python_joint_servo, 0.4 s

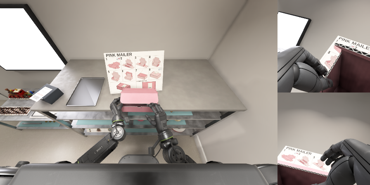R joints -27 31 -39 141 -88 -29 110, 339 -47 1034, 75 52 -40, 55 -15 82, 48, tips 12 9 105, 18 70 105, 3 70 105, -11 70 102, -23 72 92. L joints -7 23 -43 116 -81 -59 153, 454 110 968, 91 -37 -19, -41 -83 -38, 0, tips 13 -32 105, 16 -47 106, 3 -43 104, -10 -39 101, -23 -40 92. Torso joints 789. Base. Head 0 52. Camera 126 0 1453, 62 0 -78, 0 -100 0
right.servo_j([-0.474, 0.545, -0.685, 2.457, -1.535, -0.515, 1.925])
right.gripper.move(0.048)
right.move_thumb(0.012, 0.009, 0.105)
right.move_index(0.018, 0.070, 0.105)
right.move_middle(0.003, 0.070, 0.105)
right.move_ring(-0.011, 0.070, 0.102)
right.move_little(-0.023, 0.072, 0.092)
left.servo_j([-0.131, 0.410, -0.756, 2.032, -1.419, -1.037, 2.667])
left.gripper.move(0.000)
left.move_thumb(0.013, -0.032, 0.105)
left.move_index(0.016, -0.047, 0.106)
left.move_middle(0.003, -0.043, 0.104)
left.move_ring(-0.010, -0.039, 0.101)
left.move_little(-0.023, -0.040, 0.092)
torso.move(0.789)
base.move(0.000, 0.000, 0.000)
head.move(0.001, 0.902)

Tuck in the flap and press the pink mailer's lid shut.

right.servo_j([-0.020, 0.459, -0.861, 2.388, -1.043, -0.523, 1.325])
right.move_thumb(0.013, 0.009, 0.105)
right.move_index(0.018, 0.069, 0.105)
right.move_middle(0.003, 0.070, 0.106)
left.servo_j([-0.130, 0.413, -0.756, 2.034, -1.414, -1.032, 2.665])
left.move_thumb(0.013, -0.043, 0.101)
left.move_index(0.016, -0.034, 0.101)
left.move_middle(0.004, -0.042, 0.104)
left.move_ring(-0.011, -0.039, 0.101)
left.move_little(-0.023, -0.041, 0.091)
torso.move(0.788)
